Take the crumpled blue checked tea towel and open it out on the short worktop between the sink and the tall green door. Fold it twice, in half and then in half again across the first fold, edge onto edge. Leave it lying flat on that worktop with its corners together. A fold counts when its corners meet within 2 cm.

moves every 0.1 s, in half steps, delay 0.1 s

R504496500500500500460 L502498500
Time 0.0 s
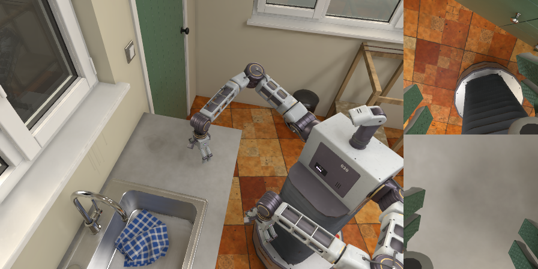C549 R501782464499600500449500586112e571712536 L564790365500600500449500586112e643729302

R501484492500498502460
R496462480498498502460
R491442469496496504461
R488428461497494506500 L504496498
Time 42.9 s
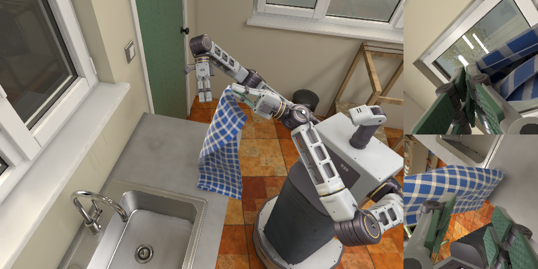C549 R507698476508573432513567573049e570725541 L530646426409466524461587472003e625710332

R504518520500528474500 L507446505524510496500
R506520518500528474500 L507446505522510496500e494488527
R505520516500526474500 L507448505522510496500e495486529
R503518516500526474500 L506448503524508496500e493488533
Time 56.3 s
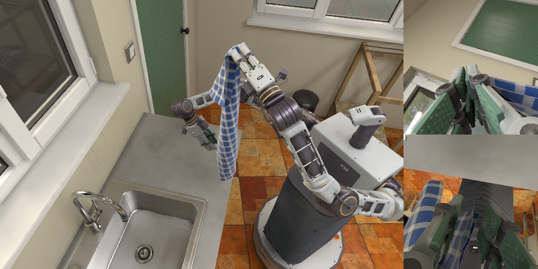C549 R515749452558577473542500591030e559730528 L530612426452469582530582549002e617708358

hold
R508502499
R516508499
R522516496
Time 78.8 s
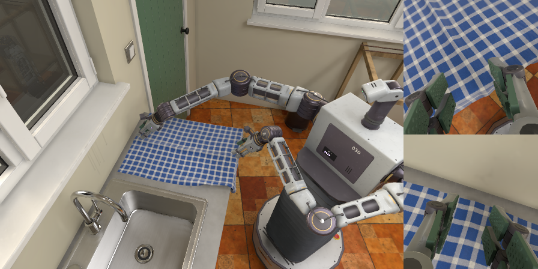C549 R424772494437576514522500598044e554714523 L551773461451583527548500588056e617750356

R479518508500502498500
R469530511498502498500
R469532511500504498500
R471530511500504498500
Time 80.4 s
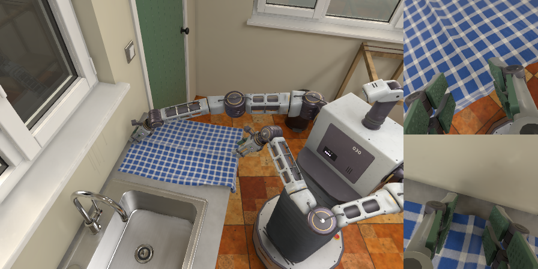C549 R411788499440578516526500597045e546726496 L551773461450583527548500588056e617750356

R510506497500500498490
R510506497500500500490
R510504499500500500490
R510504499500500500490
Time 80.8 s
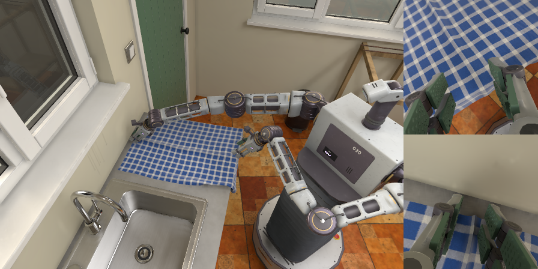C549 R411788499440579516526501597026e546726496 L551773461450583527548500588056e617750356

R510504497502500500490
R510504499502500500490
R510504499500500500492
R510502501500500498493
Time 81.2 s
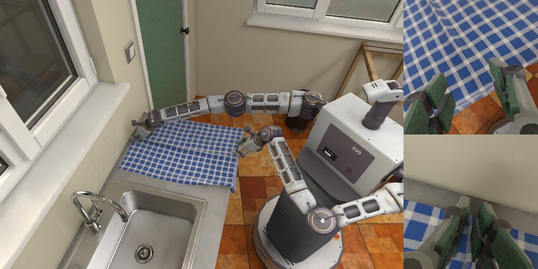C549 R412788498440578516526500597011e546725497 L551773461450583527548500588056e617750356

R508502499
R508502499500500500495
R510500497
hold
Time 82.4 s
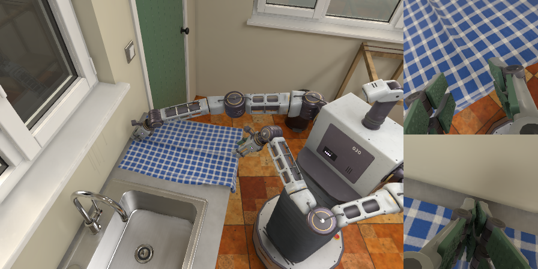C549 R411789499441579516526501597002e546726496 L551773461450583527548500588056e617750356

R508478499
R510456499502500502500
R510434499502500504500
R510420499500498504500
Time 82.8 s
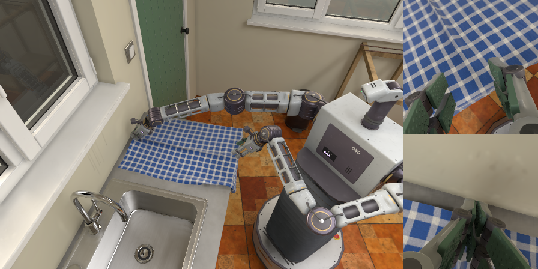C549 R411784498440578517526500597002e546723499 L550773461451583527548500588056e617750356

R510414497500498504500
R508416497
R504418498502500504500
R504418498
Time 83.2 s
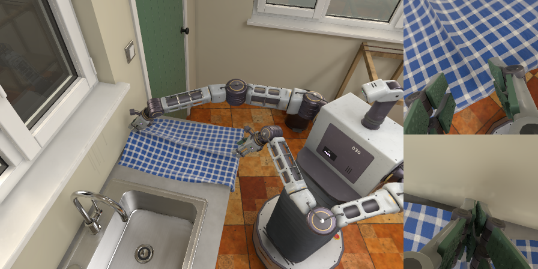C549 R412766498438577516525500597002e548716507 L551773461450583527548500588056e617750356

R504418500500500504500e502470496
R506420499500500504500
R506430499
R506448497502500502500
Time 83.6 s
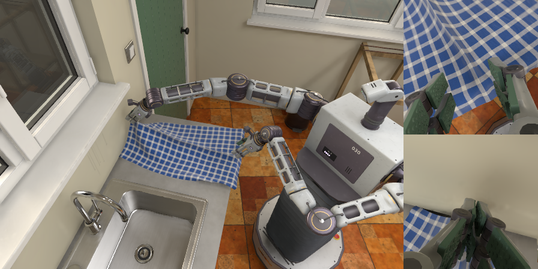C549 R412750498436575517525500597002e549709509 L551773461451583527548500588056e617750356

R504472498
R504488498500500502500
hold
hold
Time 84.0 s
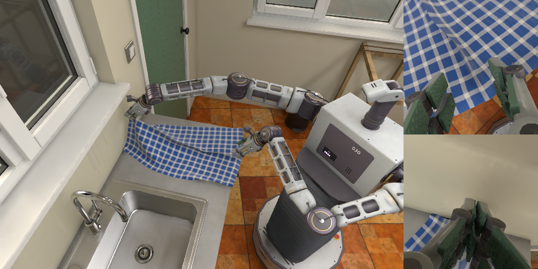C549 R412745498435574517525499597002e549707509 L551773461451583527548500588056e617750356

hold
hold
hold
R508494497
hold
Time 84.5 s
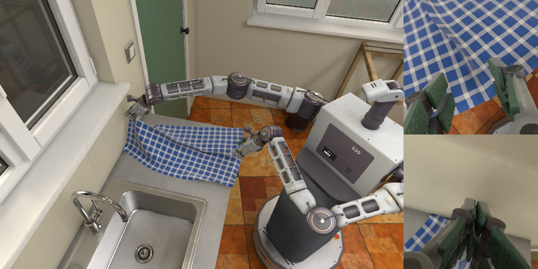C549 R412745498435574517525500597002e549707509 L551773461451583527548500588056e617750356

hold
hold
R506496499
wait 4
L495514507500496502497
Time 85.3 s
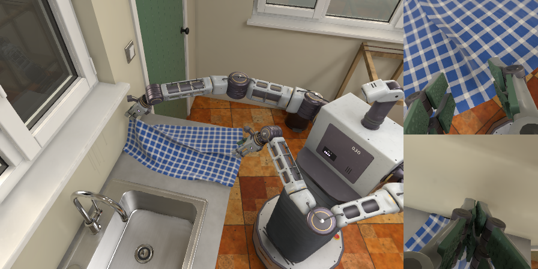C549 R412745498435574517525500597002e549707510 L551773461451583527548500588056e617750356

L483534514502488504500
L478548518502484504500
L478554520502484504500
L485546513502488502500
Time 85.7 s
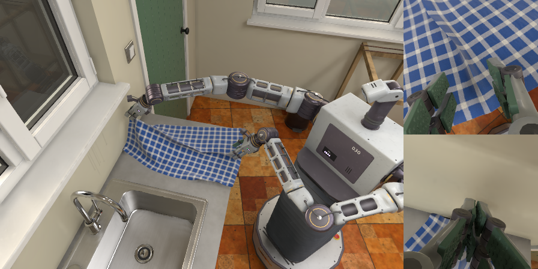C549 R412745498435574517525500597002e549707510 L547781464447581523540500592053e617752360

L495534507500494502500
L500524500500498502500
L502518498
L504508498
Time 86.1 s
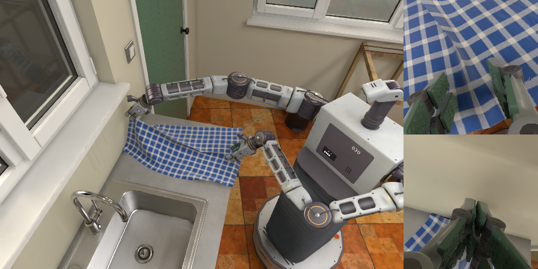C549 R412745498435574517525500597002e549707510 L545789465445581521536500593053e619755363

hold
hold
hold
hold
L502500500500500500490
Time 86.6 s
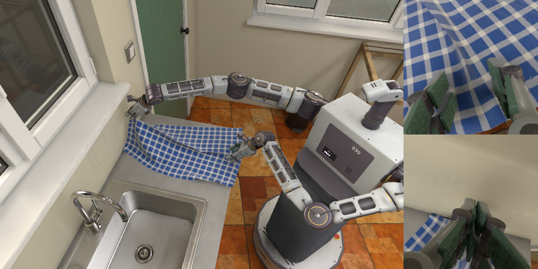C549 R412745498435574517525500597002e549707510 L545790465445581521536500593053e619756363

L502502500500500500490
L502502500500500500490
L502502498500500500490
L502504498500500500490
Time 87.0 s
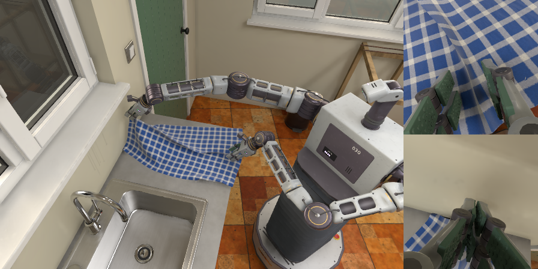C549 R412745498435574517525500597002e549707510 L545789466445581521536500593037e619756363

L502504498500500500490
L504504498500500498490
L502504498500500498490
L502504498500500500490
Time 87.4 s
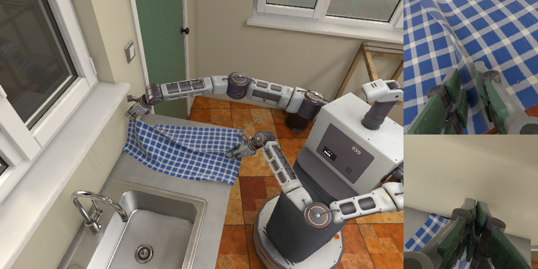C549 R412745498435574517525500597002e549707510 L545789466445581522536500593018e619756363

L504504498500500500493
L504502498498500500495
L502502498
hold
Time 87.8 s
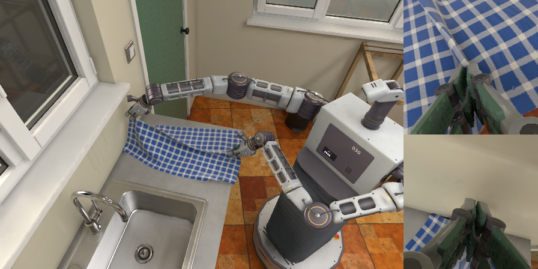C549 R412745498435574517525500597002e549707510 L545790466445581521536500593003e619756363

hold
L502504498
hold
hold
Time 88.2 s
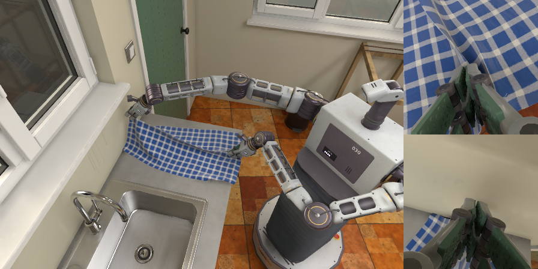C549 R412745498435574517525500597002e549707510 L545790466445581521536500593003e619756364

hold
hold
L502502498
hold
hold
L502504498
hold
hold
L502502498
hold
hold
L502504498
hold
hold
L502502498
hold
hold
L502504498
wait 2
L502502498
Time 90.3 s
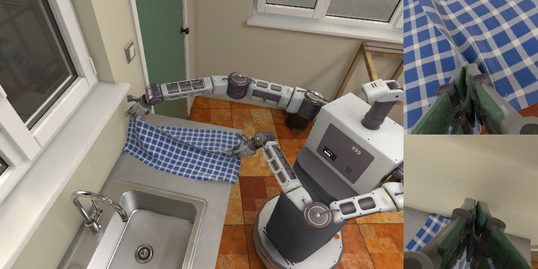C549 R412745498435574517525500597002e549707510 L544790466445581521536500593003e619756364

hold
L502504500
hold
L502502498
hold
hold
hold
L502504498
hold
hold
hold
L502502498
hold
hold
L502504498
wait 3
R504492500 L504476498500498500500
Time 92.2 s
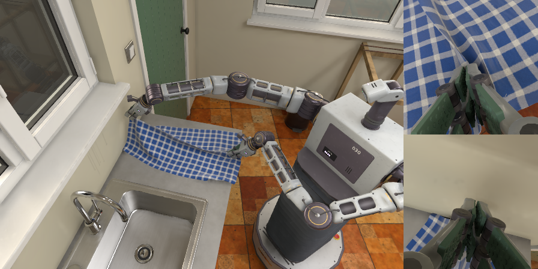C549 R412745498435574517525500597002e549707510 L544790466445581521536500593003e619756364

R504486500 L508448495500496500500
R506478499 L510420497500496500500
R508476501 L512408495500494500500
R506476501 L512400495500494500500e481460512
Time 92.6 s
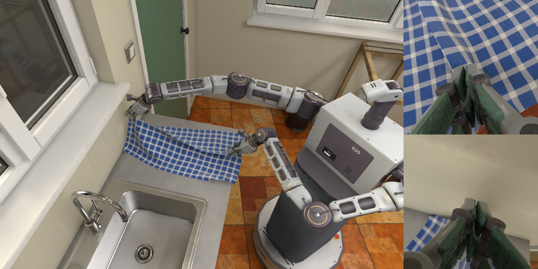C549 R412743498435574517525500597002e549707509 L545781465445581520534500594003e618753364

R506476501 L510402495500494500500e481456514
R506478499 L510402495498494500500
R506478499 L510402495
R508476503498502500500 L509404489498498500500
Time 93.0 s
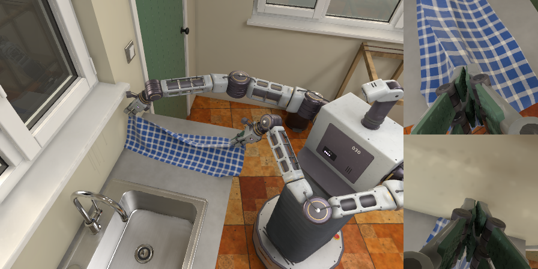C549 R412739499435574517525500597002e549705509 L547760464444581518530500595003e614745366

R513476511498506500500 L506408479e486456501
R522478524500514498500 L500416462496506502500e485434465
R531480535500520496500 L494430440492516505500e488418433
R542482544498526496500 L489452421490524505500e502446413
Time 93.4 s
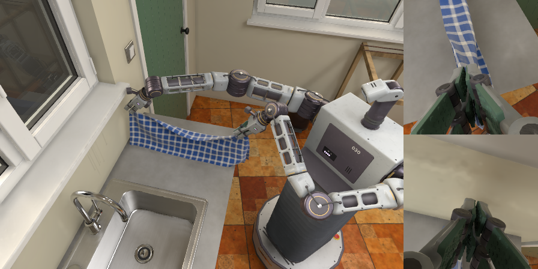C549 R414735502437575520530500595002e550704510 L547741460444581517531502595003e611734364

R549488552497532494500 L484472411490530505500e512484418
R553490555497534494500 L480486410488534505500e519504424
R555492555497534492500 L476492412489534507500e522506430
R559494551495534492500 L470494416487532509500e522504438
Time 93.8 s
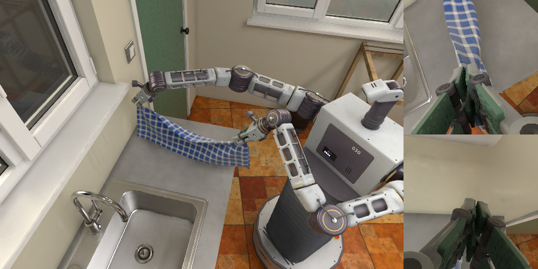C549 R423733512445577531550501587002e553702518 L544734442445580522550510586003e613728345

R561494547495534492500 L467496421485532509500e521498446
R564494542495534492500 L461496425485530511500
R566494540493532493500 L457496430485530513500
R570496536493532495500e517498527 L456498434485530513500
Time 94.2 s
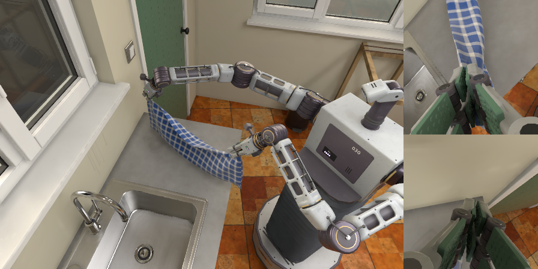C549 R435733523457581541570501572002e557702525 L536733425445579527568523570003e618728332

R571496532493532495500 L454498436485530513500
R573496527491532495500 L450498440485528515500
R573496525490532497500 L449498447486528517500
R574496521490532499500 L445498449486528519500
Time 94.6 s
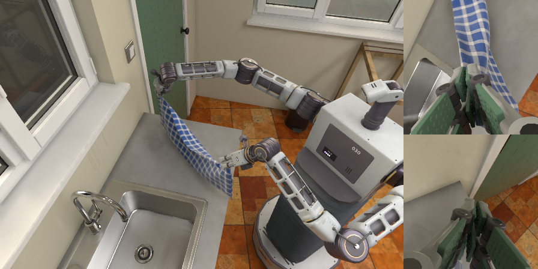C549 R449732530470584545584502554002e562703534 L525733411444577531578536550003e621728326

R576494517490530501500 L443498453488528521500
R578496515490530501500 L442498457488528521500
R578496513488532501500 L440498461488528521500
R577498507488532503500 L437498468490528523500
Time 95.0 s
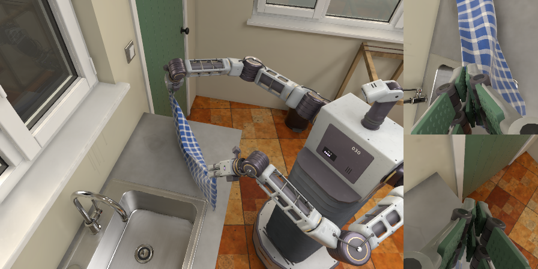C549 R465732534478587544594507533002e570707543 L512734401441572537581552529003e622729325

R579498505490532505500 L433500472492526525500
R580498501490532505500 L432500478492526525500
R580498499488530505500 L430500482494526525500
R576500497488528505500 L433502488494524525500
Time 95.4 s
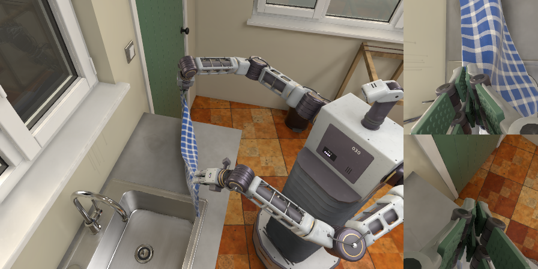C549 R481733535484590541599512510002e579711551 L497734394438565545575566509003e620729329

R572500495490528505500 L437502492496522522500
R558500495492522503500 L449500495496518518500
R542500496494516501500 L468500497497512514500
R532498497496512500500 L478498498499510510500
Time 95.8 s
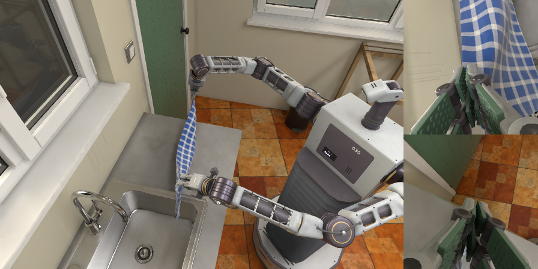C549 R495733535488592538598517491002e587715557 L482736392437557553564576494003e615727341

R526496496498510502500 L484498498499508508500
Re504490504 L494498501e490488527
L502498502e495488513
hold
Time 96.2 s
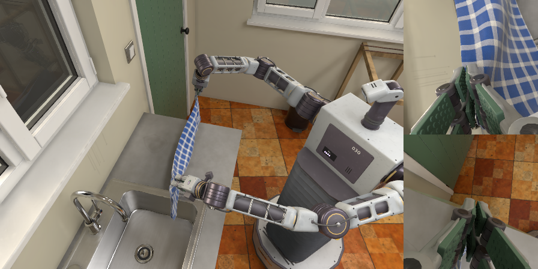C549 R500734534489592537597518484002e590716558 L478736392438554557560580490003e612725346

R504496498
hold
hold
hold
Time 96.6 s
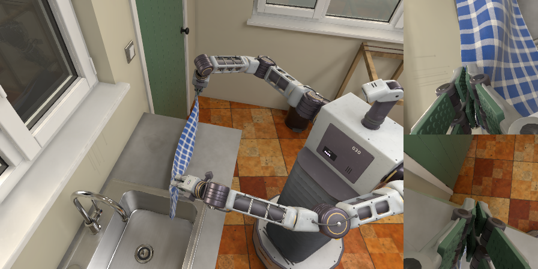C549 R500734534490592537597517484002e590715559 L478736392437554556560580490003e612725346

R502496500 L508494497
R500496500
hold
hold
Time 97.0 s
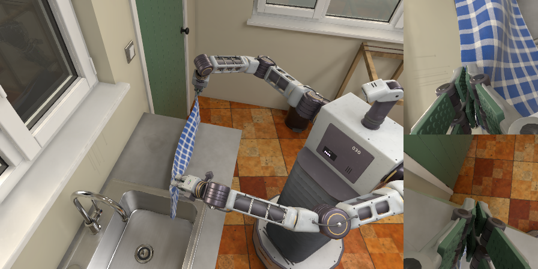C549 R500734534490592537597517484002e590715559 L478736391437554556560580490003e613725345

hold
hold
hold
hold
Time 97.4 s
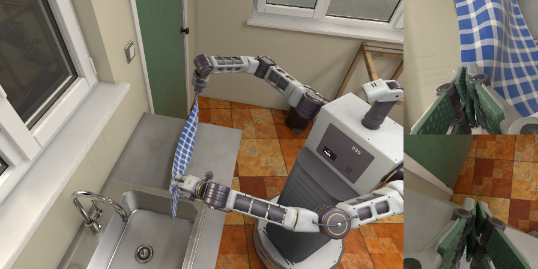C549 R499734534490592537597517484002e590714558 L478736391437554556560580490003e613725345

hold
L506496499
hold
hold
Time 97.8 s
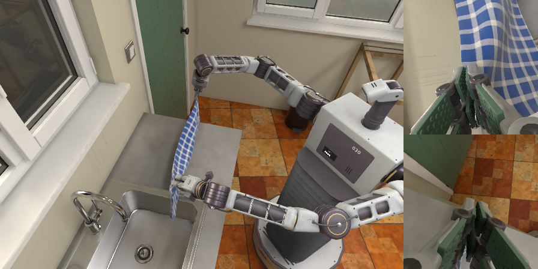C549 R499734534490592537597517484002e590714558 L478736392437554556560580490003e613725345

hold
hold
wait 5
R518514496498500500500 L518512498
R531532493496500500500 L532530497500502500500
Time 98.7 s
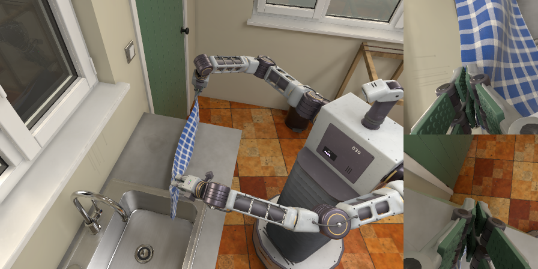C549 R499734534490592537597517484002e590714558 L478736392437554556560580490003e613725345

R545544492 L544544494502504498500
R553550489496500502500 L551548491502504496500
R561558488 L557554491502502496500
R565558490496500502500 L561556490502502496500
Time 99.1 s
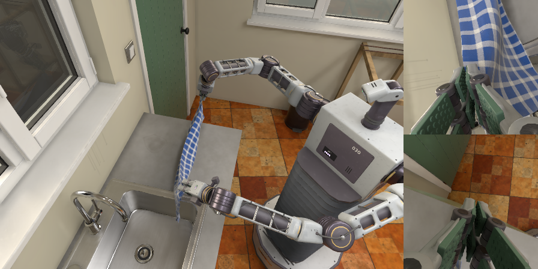C549 R508743533489593535597518484002e598717563 L486745391439555558561579489003e618735337

R567556490 L565558490501504494500
R567556490496502502500e558520515 L565556488501504494500
R565554488496500502500 L565556488501502494500
R565554488496500502500 L563556488501502494500e541536464
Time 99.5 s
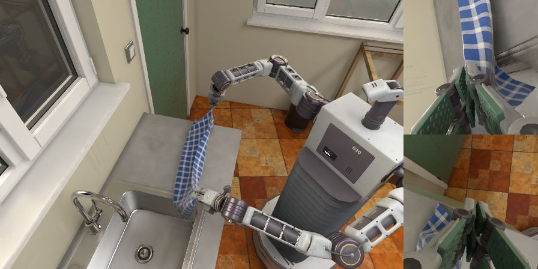C549 R521757531487593533597520483002e612720567 L499758389442556559564576489003e627746327

R565556488496500502500 L563556488501504494500
R563556488496500504500 L561556486501504494500
R563554490496500504500 L561554488499502492500
R563554490496500504500 L559554488499502492500
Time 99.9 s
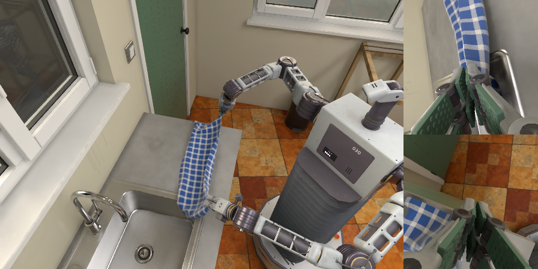C549 R535770528484594531596522483002e626723569 L512771386446558560567574489003e637755319

R555546491496500504500 L553548491501502492500
R547538492 L545540492501502492500
R539532492498500502500 L539532492499502494500
R533524493496498504500 L533526493499502494500
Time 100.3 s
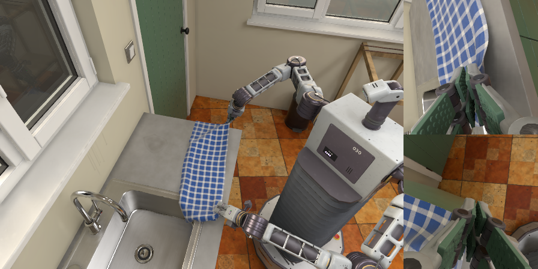C549 R546781526481594529596524483002e639723569 L524782384450561561571570488003e646760314

R528516495e530506495 L526518496502502496500
R524512498 L520512494502502498500
R514506497 L512504497500502498500
hold
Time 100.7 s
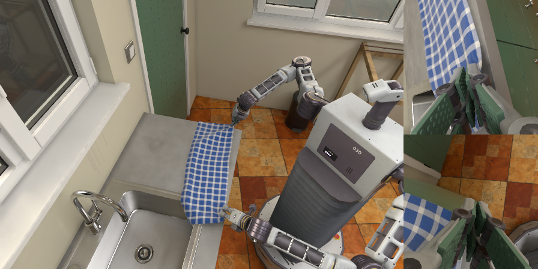C549 R552785525479594528595526484002e646723568 L529787383452562562573568488003e650762312

hold
hold
hold
hold
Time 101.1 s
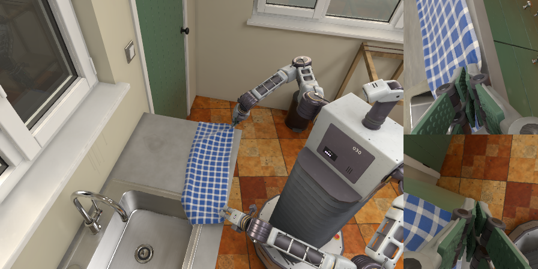C549 R552786525480594528595526484002e646723568 L529787383453563562573567487003e650762312

hold
L500496500
hold
hold
hold
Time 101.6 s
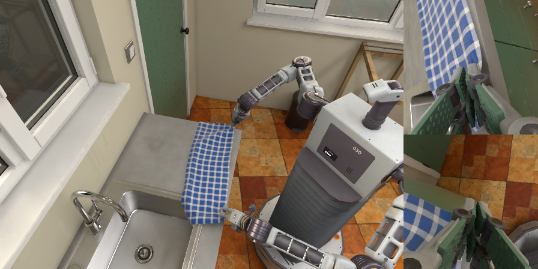C549 R552786525480594528595526484002e646723568 L529787383453563562573567487003e650762313

hold
R502496500500500500532 L504498498500500500528
hold
hold
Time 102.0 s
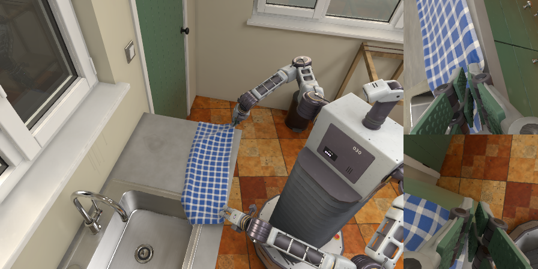C549 R552786525480594528595525484012e646723568 L529787383453563562573567487013e650762313

L502496500
hold
hold
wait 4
R500478502495498494520 L513482487500500500523
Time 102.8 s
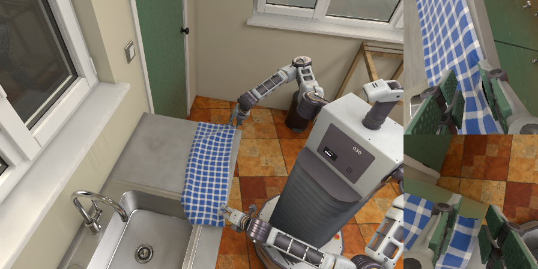C549 R552786525480594528595525484034e646723568 L529787383453563562573567487031e650762313

R496460504491494487500 L522464474
R490444505486490481500 L531450467502498498500
R484436499484488479500e458512504 L533446469504494496500
R473444486486480483500 L527456487507488487500
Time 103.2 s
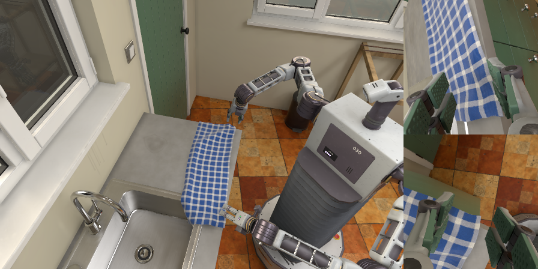C549 R551777526489597519598514487054e644723568 L534780378453563562574566489054e653760309

R461456471493472489500 L519472514510482479500e493482493
R454468462497470492500 L513482529512478475500
R450472458498470496500 L511484531514476473500
R452474456498468496500 L511484531514478473500
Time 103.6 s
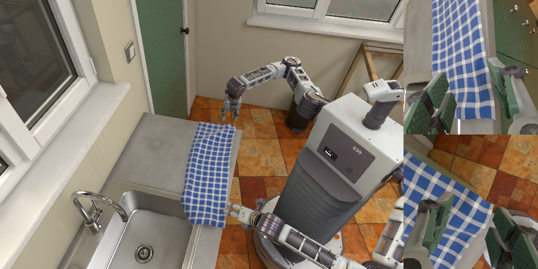C549 R541769520494599512600505506054e630723569 L537774381454566560584554505054e654757306

R454474454498468496500e421490491 L511484533512478475500
R454474454498468498500e422492487 L513484531512476475500
R454476456498468498500e430492486 L511484531512476475500
R456478456498468496500e432488484 L511482531514478475500
